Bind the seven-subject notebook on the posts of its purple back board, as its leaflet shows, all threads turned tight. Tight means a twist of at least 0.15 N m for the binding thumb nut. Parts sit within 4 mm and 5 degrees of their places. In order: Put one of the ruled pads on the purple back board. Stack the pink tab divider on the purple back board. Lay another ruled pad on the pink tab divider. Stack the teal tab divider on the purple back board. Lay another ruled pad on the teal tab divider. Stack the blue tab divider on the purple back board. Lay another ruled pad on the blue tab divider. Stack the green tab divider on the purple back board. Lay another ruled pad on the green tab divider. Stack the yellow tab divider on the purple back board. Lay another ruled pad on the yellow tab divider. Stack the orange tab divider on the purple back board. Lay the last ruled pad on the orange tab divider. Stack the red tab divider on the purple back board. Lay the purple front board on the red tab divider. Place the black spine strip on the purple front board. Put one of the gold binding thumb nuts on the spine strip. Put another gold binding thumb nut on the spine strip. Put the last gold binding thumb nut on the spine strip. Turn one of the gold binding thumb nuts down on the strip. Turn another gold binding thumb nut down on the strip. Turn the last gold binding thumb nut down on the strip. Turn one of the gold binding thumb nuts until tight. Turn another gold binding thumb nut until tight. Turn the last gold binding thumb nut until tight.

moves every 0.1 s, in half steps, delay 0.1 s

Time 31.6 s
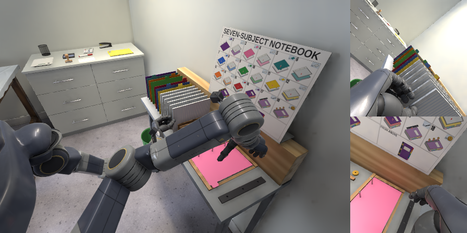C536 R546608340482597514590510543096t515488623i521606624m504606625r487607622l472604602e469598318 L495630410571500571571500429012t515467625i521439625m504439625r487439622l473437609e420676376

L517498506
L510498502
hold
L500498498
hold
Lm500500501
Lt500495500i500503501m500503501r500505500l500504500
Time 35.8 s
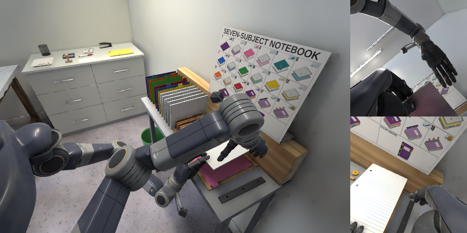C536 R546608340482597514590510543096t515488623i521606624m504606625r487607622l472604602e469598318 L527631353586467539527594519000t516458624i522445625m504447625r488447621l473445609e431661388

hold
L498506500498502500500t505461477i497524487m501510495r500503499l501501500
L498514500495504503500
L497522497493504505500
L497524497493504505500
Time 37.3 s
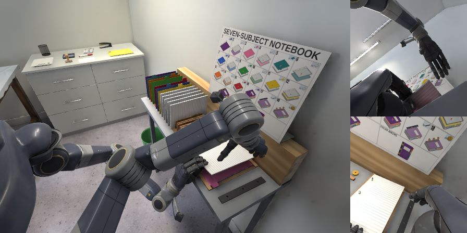C536 R546608340482597514590510543096t515488623i521606624m504606625r487607622l472604602e469598318 L527640353589476539522597509000t516458624i520444626m506446625r488447621l473446609e428665386

L498506500484502509500
L498506500484502507500
L498504500491500504500
hold
hold
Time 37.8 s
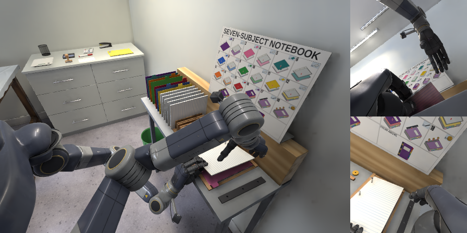C536 R546608339482597514590510543096t515488623i521606624m504606625r487607622l472604602e469598318 L527642354591485540517599499000t516458624i520445626m506446625r488447621l473446609e427667385

L498502500495502503500t503465480i499522489m499509496l500501500
L498504500490504508500t501472486i499518491m499507497r500501500
L498508500482504514500t500478490i499515493m499505498
L498510500478504517500t500481492i500513494r500501500
L498510500478504517500t500483494i501511496m500504499
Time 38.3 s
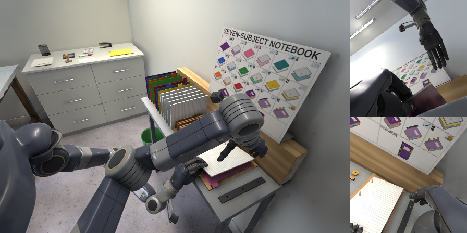C536 R546608339482597514590510543096t515488623i521606624m504606625r487607622l472604602e469598318 L527644353592497538508599488000t514459624i519446625m504446625r488446622l472446609e425668385

L498510500478504517500t501484494i500510496m500503499
L498508502482504514500t501485494i499508497
L498506502487504511500t501485494
L500506500492502506500t500486495i500507498
Lt500487495i500506498m500502499
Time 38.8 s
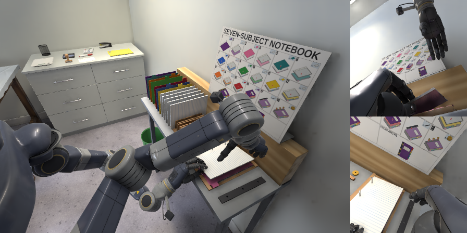C536 R546608339482597514590510543096t515488623i521606624m504606625r487607622l472604602e469598318 L527646353593515534494596472000t514460625i521447625m504446625r488445622l473446609e421671383

Lr500502499
hold
L496504499t501490497i499504499m500502500
L483504494t500497499i500502499m500501500r500501500
L468500489t500501500i500499500m500499500r500499500l500499500e485506501
L453486498497498497500t500502500i500498500m500498499r500498500l500498500e474506506
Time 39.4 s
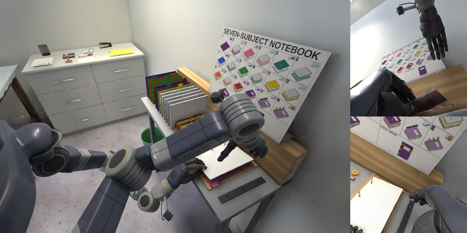C536 R546609339482597514590510543096t515488623i521606624m504606625r487607622l472604602e469598318 L525646353593516534494596471001t515461625i521446625m503444626r487444622l473446609e420672383

L441470515495498495500t500503500i500497500m500497499r500497500l500496500e460506513
L439466542489496493500t500504500i500496500m500496500r500496500l500495500e448504521
L442472565484494490500m500498500l500495500
L446480586481494485500t500502499r500499499
L446488601477492484500t501500499
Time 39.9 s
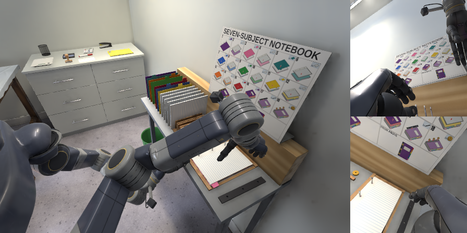C536 R546608340482597514590510543096t515488623i521606624m504606625r487607622l472604602e469598318 L509639363593513535501592461010t514466625i521442625m504441625r487440622l473440609e408673387

L447490607475492484500e426484526
L449490607475492482500e431480523
L449490607475490482500e431482515
L449492607475490484500e433484507
L449490607475492484500e436484504
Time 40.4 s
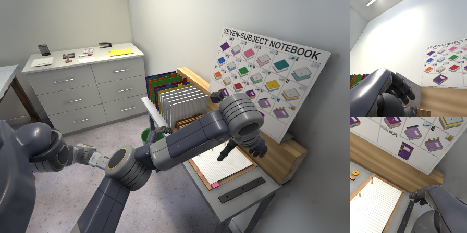C536 R546608340482597514590510543096t515488623i521606624m504606625r487607622l472604602e469598318 L492637397591506541521577440009t515466624i521441625m504441625r487440621l473439609e383668393

L449490607475492484500e440486501
L449490607475490484500e448486496
L449490607475490484500e454486494
L449492607475492484500e459486493
L449492607475490484500e464488494
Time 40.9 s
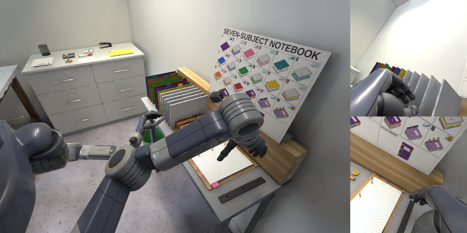C536 R546608340482597514590510543096t515488623i521606624m504606625r487607622l472604602e469598318 L478634428589502546537556426009t515466624i521441625m504441625r487440621l473439609e367664392

L447490605473490484500e473490494
L449488605473490484500e486514478
L449488605475490484500e506540463
L449490605475492484500e523544464
L449492607475492484500e531532480
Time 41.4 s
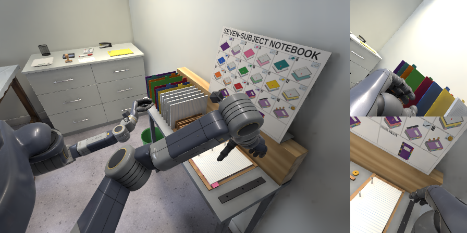C536 R546608340482597514590510543096t515488623i521606624m504606625r487607622l472604602e469598318 L464632455585500553550532419009t515466624i521441625m504441625r487440621l473439609e364666387

L449492605475490484500e533516499
L453492600477490484500e519490523
L461492592478492487500e505468542
L479492575484494490500e505464542
L495494556489496493500e512470538
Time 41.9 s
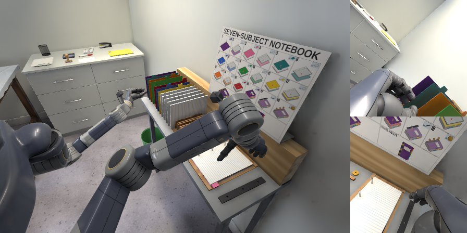C536 R546608340482597514590510543096t515488623i521606624m504606625r487607622l472604602e469598318 L451630485581500559559504419009t515466624i521441625m504441625r487440621l473439609e369665392

L512496536493496496500e520478529
L524498520
L526496512
L523498509500500500500
L517498506
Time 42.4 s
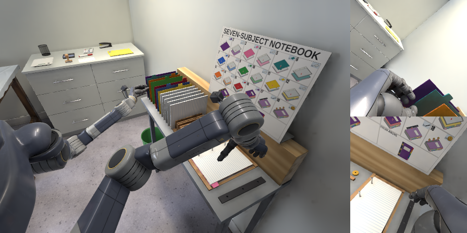C536 R546608340482597514590510543096t515488623i521606624m504606625r487607622l472604602e469598318 L456629492580500560560500420009t515466624i521441625m504441625r487440621l473439609e374661397

L512498501
L504498499
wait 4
L499496496
hold
hold
hold
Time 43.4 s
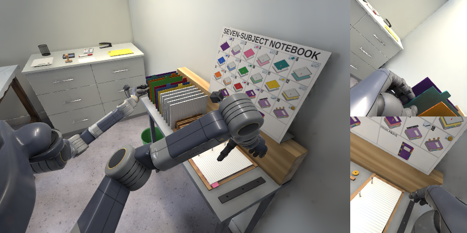C536 R546608340482597514590510543096t515488623i521606624m504606625r487607622l472604602e469598318 L458629493580500560560500420009t515465624i521441625m504441625r487440621l473439609e376661398

hold
Lt500496500i500504500m500505500r500505500l500504500
hold
Lt500496500i500505500m500505500r500505500l500504500
Lt500496500i500505500m500505500r500505500l500504500
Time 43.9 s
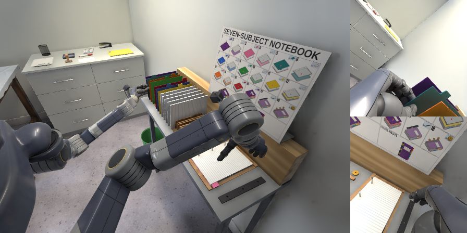C536 R546608340482597514590510543096t515488623i521606624m504606625r487607622l472604602e469598318 L458629493580500560560500420001t515462624i521445625m504446625r487445621l473443609e376661398

Li500505500l500504500
Lt500494498i499503498m501501499r500506500l500506500
Lt503478490i498510495m501505497r501503499
Lt505464480i498517491m501508495r501506497
L499490496t506462476i499520489m501510494r502508496
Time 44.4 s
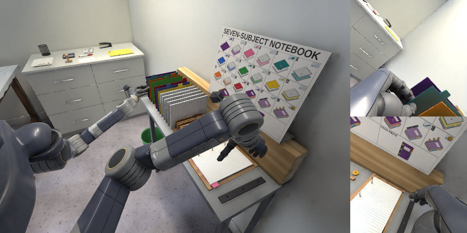C536 R546608340482597514590510543096t515488623i521606624m504606625r487607622l472604602e469598318 L458629493580500560560500420000t515459623i520448625m504448625r487447622l473450609e376661398

L497476495t505463478i499521489m501511494r502508497
L495450497i498522489l500502499e491470521
L493426494r501508496e489454530
L493404494502502500500e490444535
L493386494506504501500e490434537
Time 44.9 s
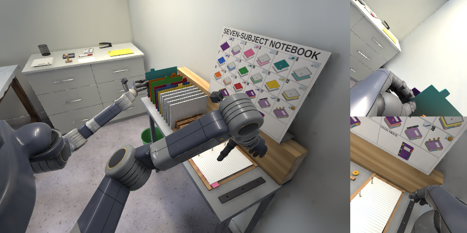C536 R546608340482597514590510543096t515488623i521606624m504606625r487607622l472604602e469598318 L457617492580500560560501420000t516458623i522448625m505448625r487448622l473451608e375655402

L493380494505504503500e492422537
L495380493507504504500i497523488r501503499e494418534
L502394482513504505500e497438522
L510418465521502509500e501462513
L524446442530502511500e505494503
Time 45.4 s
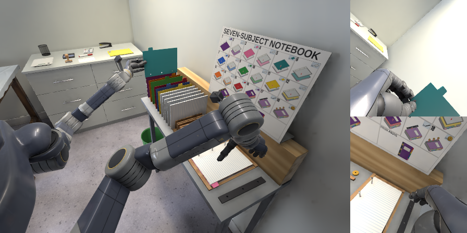C536 R546608340482597514590510543096t515488623i521606624m504606625r487607622l472604602e469598318 L457587489582498557556511418000t516458623i522447625m505449624r488451621l473452608e372636411

L535476420538500513500e512528494
L542498405544498516500e513548489
L547512394549498517500e516556483
L550518388551500518500e517558481
L550518388551500518500e519554480
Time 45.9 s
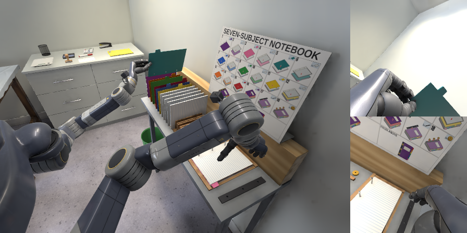C536 R546608340482597514590510543096t515488623i521606624m504606625r487607622l472604602e469598318 L468584465583490555552550431000t516458623i522447625m505449624r488451621l473452608e374642409

L550520388551498518500e518542484
L552520387551498520500e515530487
L552518389551500520500e514520491
L550518390551500518500e515510497
L550520388551500518500e516500504
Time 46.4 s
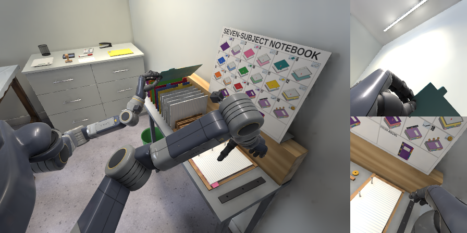C536 R546608340482597514590510543096t515488623i521606624m504606625r487607622l472604602e469598318 L484589432585480549538587469000t516458623i522447625m505449624r488451621l473452608e379652405

L550520388551498520500e518490510
L552522391549498519500e524486514
L552524391544500516500e532488513
L549532394536500512500e541496507
L548542398526500510500e549510499
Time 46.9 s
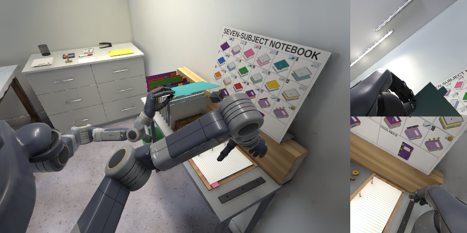C536 R546608340482597514590510543096t515488623i521606624m504606625r487607622l472604602e469598318 L499596403588476541522597509000t516458623i522447626m505449624r488451621l473452608e387650408

L549552402515500506500e560524489
L548560406e568534479
L546564406502502500500
L546566406
L546566408t503465479r501504498
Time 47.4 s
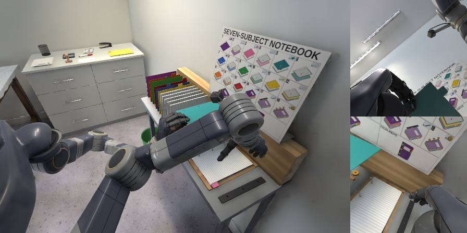C536 R546608340482597514590510543096t515488623i521606624m504606625r487607622l472604602e469598318 L513613377589476539520597515000t517458623i522447626m505449624r488451621l473452608e405659401

L546566408
L544562414
L538554424
L528540441
L518526459502500502500
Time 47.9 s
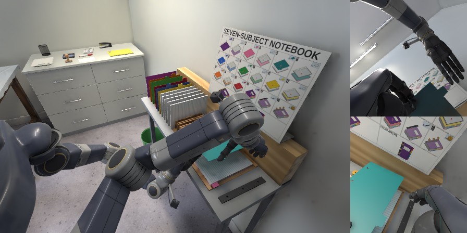C536 R546608340482597514590510543096t515488623i521606624m504606625r487607622l472604602e469598318 L524629357589476539520597515000t516458623i522447626m505449624r488451621l473452608e420665391

L509514477
hold
L500500498
hold
hold
hold
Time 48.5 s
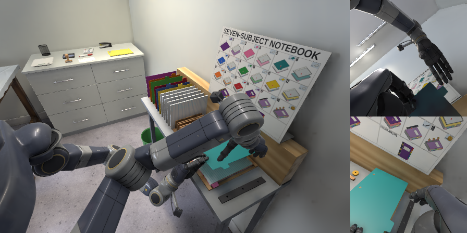C536 R546608340482597514590510543096t515488623i521606624m504606625r487607622l472604602e469598318 L526631353589476539519597516000t516458623i522447626m505449624r488451621l473452608e424667387

hold
L498498500
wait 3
L497506497500498498500
L497516497i497524487m499509496r500503498
L497522495500498498500
L497526497500496498500
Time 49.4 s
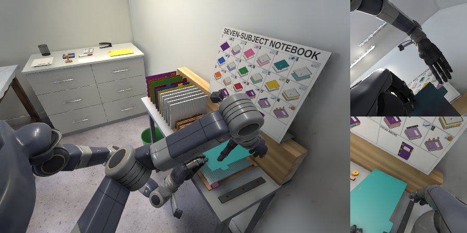C536 R546608340482597514590510543096t515488623i521606624m504606625r487607622l472604602e469598318 L525635353588475540520597516000t516458623i521447626m503449625r488451621l473452608e424668386

L497522497m501507497
L498516498498500500500
L498512498498500502500
L500508500499500504500
L500504500
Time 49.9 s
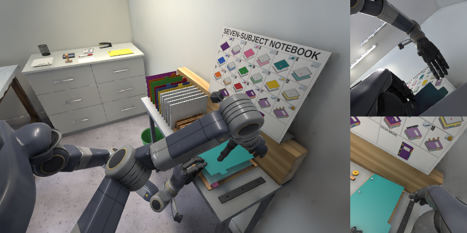C536 R546608340482597514590510543096t515488623i521606624m504606625r487607622l472604602e469598318 L525639352588476541519597515000t516458623i521447626m503449625r488450621l473452608e424669384

L498500500t502466480m502507496
hold
hold
L498502498494498501500t501468482i498522488m500508495r501503499
L498506498487498503500t500476488i498518491m500506496r501502499l500499501
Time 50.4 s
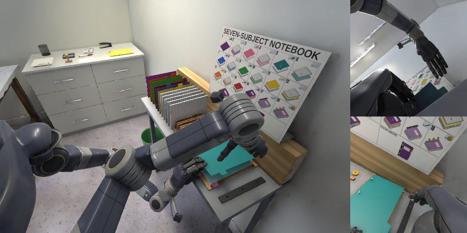C536 R546608340482597514590510543096t515488623i521606624m504606625r487607622l472604602e469598318 L525640353588477541518597515000t516458623i521447626m505449625r488450621l473452608e424669384

L498508498482500508500t499481492i499515493m500504498r500501500
L497508497476502513500t498485494i499514494m500503499
L497506497474504517500t498487495i499511495m500502499r500501500
L498506500475504519500t497488496i498509497
L498506500477504519500t498489496i499509496m500502499
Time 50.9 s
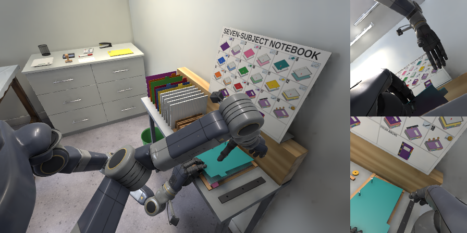C536 R546608339482597514590510543096t515488623i521606624m504606625r487607622l472604602e469598318 L525643353590497543507600494000t515459624i522448625m504448625r487449622l473451609e422673380

L498506500477504519500t498490496i499508497
L498504502480502514500i499507497m500501499
L498502500486502509500t498490496
L500500500492502506500i499505498
Lt499490497
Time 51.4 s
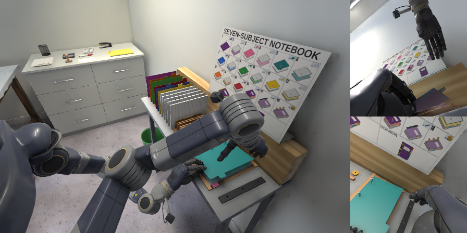C536 R546608339482597514590510543096t515488623i521606624m504606625r487607622l472604602e469598318 L525645353590517539492597476000t515461624i521449625m504447625r488448622l473451609e418676377

hold
hold
L483498492t499495498i500502499m500501500r500501499e495502503
L466496488t500500499i500501500m500501500r500501500e485506501
L455482498495498495500t500502500i500499500m500499500r500499500l500498500
L449470515490496490500t500503500i500497500m500497500r500497500l500497500
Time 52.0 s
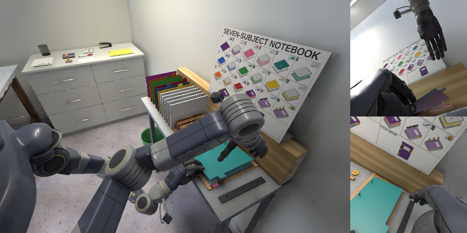C536 R546609340482597514590510543096t515488623i521606624m504606625r487607622l472604602e469598318 L522645352590517539492597476000t514462624i521448625m503447625r487448622l473451609e417677378

L451472536481492485500t500506500i500492500m500492500r500489500l499487501
L453476553474488480500i500492500r500492500l499489500
L456480566467486472500t501503500r500494500
L461484573462486469500l500496499
L462486577460484468500
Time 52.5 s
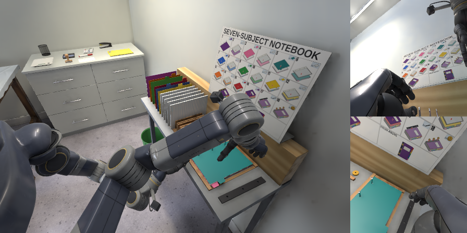C536 R546608340482597514590510543096t515488623i521606624m504606625r487607622l472604602e469598318 L509638363589510544512589457011t514467624i521440625m504440625r487439622l472439609e407680375

L462486577460482466500e494504490
L464488576460484466500e501502494
L464488576460484468500
L462486577460484468500
L462484576460484468500
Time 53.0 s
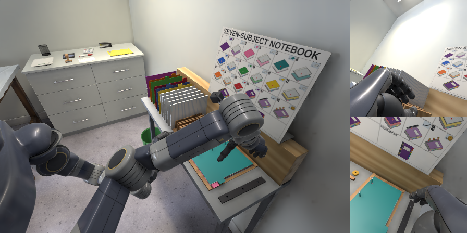C536 R546609340482597514590510543096t515488623i521606624m504606625r487607622l472604602e469598318 L497634388583500556547554430013t515467624i521440625m504440625r487439622l472436609e405683372

L464486576462482469500
L465486574462482469500e523488516
L472486569465486472500
L482488560470488477500
L496490546479492485500
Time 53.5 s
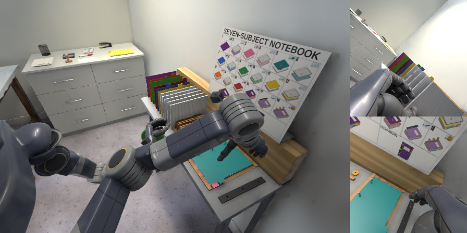C536 R546608340482597514590510543096t515488623i521606624m504606625r487607622l472604602e469598318 L488631407574499567566515427013t515467624i521440625m504440625r487439622l472436609e409681374

L509492533488494491500
L519496523495496495500
L527498514
L526498510
L523498507
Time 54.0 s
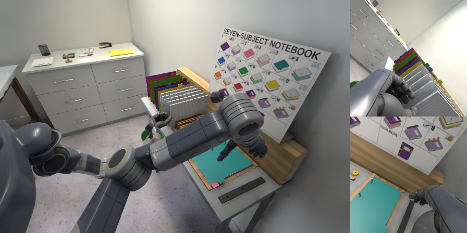C536 R546608340482597514590510543096t515488623i521606624m504606625r487607622l472604602e469598318 L491630417571500571571500429013t515467624i521440625m504440625r487439622l472436609e416677378

L515498506
L509498504
hold
Lm501499500
hold
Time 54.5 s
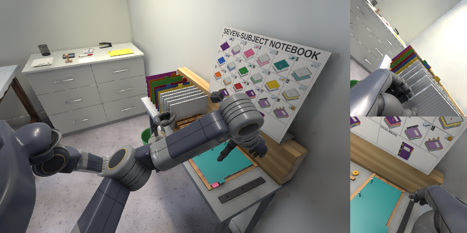C536 R546608340482597514590510543096t515488623i521606624m504606625r487607622l472604602e469598318 L495629419571500571571500429012t515467624i521440625m504440625r487439622l472436609e418675379

hold
L500498498t500496500i500503500m500504500r500506500l500504500
hold
Lt500496500i500504500r500506500l500504500
Lt500496500i500504500m500504500r500506500l500504500
Li500504500m500504500r500501499l500504500
Li500504500m500504500l500504500
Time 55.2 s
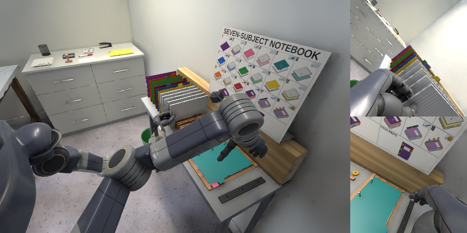C536 R546608340482597514590510543096t515488623i521606624m504606625r487607622l472604602e469598318 L495629419571500571571500429004t515463624i521444625m504444625r487445623l472441609e419675379

Lt500501500i500504500m500499500l500504500
Lt501491497i499503499m500502499r501502499l500504500
Lt503475490i499511495m500506497r501503499
Lt505462479i498518490m500511494r501505498
L498492498t505461477i498521489m501512494r501506498
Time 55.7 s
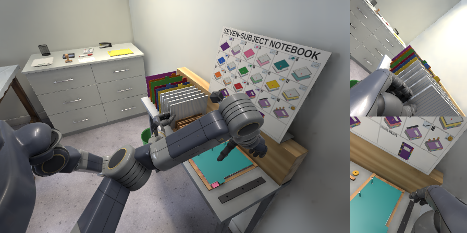C536 R546608340482597514590510543096t515488623i521606624m504606625r487607622l472604602e469598318 L495629419571500571571501429000t516460624i521446625m504446625r488444622l472446609e418675379

L496478499l501503500e509488514
L494452501500502498500t505463478m501513494
L491428496502504500500i497522488m500513493
L492414490505508503500
L495406485513512505500e524464530
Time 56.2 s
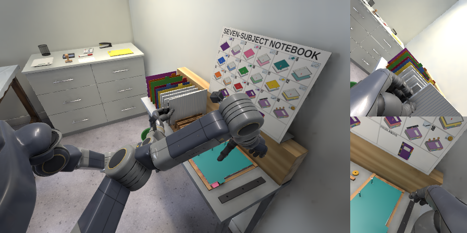C536 R546608340482597514590510543096t515488623i521606624m504606625r487607622l472604602e469598318 L494620419572500569569502428000t516459623i522446625m503446625r488446622l472448610e422671383

L500416471521514509500i498523488r500504498l501502499e514468530
L509440459530512511500m501510495r499501500e503480521
L523468446540508515500
L531492435545502517500
L535512428547500517500
